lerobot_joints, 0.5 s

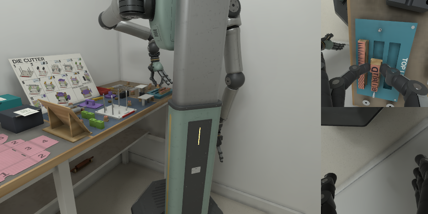R joints -17 10 -2 46 -6 -28 2, 151 -334 433, 1 -5 -100, 99 11 0, 126, tips 0 -75 145, 23 74 147, 0 74 147, -23 74 147. L joints 83 18 -105 107 -69 -4 39, 387 8 898, -13 -11 -98, 74 66 -17, 13, tips 0 17 145, 23 -90 140, 0 -14 146, -23 -90 139. Torso joints 815. Base. Camera -863 419 1207, 89 -31 -34, -32 -95 2
{"right_j1.pos": -16.8, "right_j2.pos": 9.8, "right_j3.pos": -2.2, "right_j4.pos": 45.9, "right_j5.pos": -6.4, "right_j6.pos": -28.2, "right_j7.pos": 2.0, "right_grip.pos": 100, "right_thumb_x.pos": 0.0, "right_thumb_y.pos": -75.4, "right_thumb_z.pos": 145.1, "right_index_x.pos": 23.0, "right_index_y.pos": 73.7, "right_index_z.pos": 146.7, "right_middle_x.pos": 0.0, "right_middle_y.pos": 73.7, "right_middle_z.pos": 146.7, "right_ring_x.pos": -23.0, "right_ring_y.pos": 73.7, "right_ring_z.pos": 146.7, "left_j1.pos": 82.8, "left_j2.pos": 18.1, "left_j3.pos": -104.9, "left_j4.pos": 106.9, "left_j5.pos": -69.3, "left_j6.pos": -3.7, "left_j7.pos": 39.1, "left_grip.pos": 10, "left_thumb_x.pos": 0.0, "left_thumb_y.pos": 17.2, "left_thumb_z.pos": 144.8, "left_index_x.pos": 23.0, "left_index_y.pos": -89.7, "left_index_z.pos": 139.5, "left_middle_x.pos": 0.0, "left_middle_y.pos": -13.6, "left_middle_z.pos": 146.4, "left_ring_x.pos": -23.0, "left_ring_y.pos": -90.4, "left_ring_z.pos": 139.1, "t1.pos": 815.5, "forward.pos": 0.0, "left.pos": 0.0, "turn_left.pos": 0.0}

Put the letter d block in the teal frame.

{"right_j1.pos": -16.7, "right_j2.pos": 9.8, "right_j3.pos": -2.2, "right_j4.pos": 45.8, "right_j5.pos": -6.5, "right_j6.pos": -28.2, "right_j7.pos": 2.0, "right_grip.pos": 100, "right_thumb_x.pos": 0.0, "right_thumb_y.pos": -75.3, "right_thumb_z.pos": 145.1, "right_index_x.pos": 23.0, "right_index_y.pos": 73.6, "right_index_z.pos": 146.8, "right_middle_x.pos": 0.0, "right_middle_y.pos": 73.6, "right_middle_z.pos": 146.8, "right_ring_x.pos": -23.0, "right_ring_y.pos": 73.6, "right_ring_z.pos": 146.8, "left_j1.pos": 80.5, "left_j2.pos": 17.2, "left_j3.pos": -106.1, "left_j4.pos": 104.4, "left_j5.pos": -67.5, "left_j6.pos": -5.7, "left_j7.pos": 37.6, "left_grip.pos": 0, "left_thumb_x.pos": 0.0, "left_thumb_y.pos": 12.9, "left_thumb_z.pos": 143.3, "left_index_x.pos": 23.0, "left_index_y.pos": -93.6, "left_index_z.pos": 136.5, "left_middle_x.pos": 0.0, "left_middle_y.pos": -7.3, "left_middle_z.pos": 144.4, "left_ring_x.pos": -23.0, "left_ring_y.pos": -93.7, "left_ring_z.pos": 135.7, "t1.pos": 815.5, "forward.pos": -0.1, "left.pos": 0.0, "turn_left.pos": 0.0}
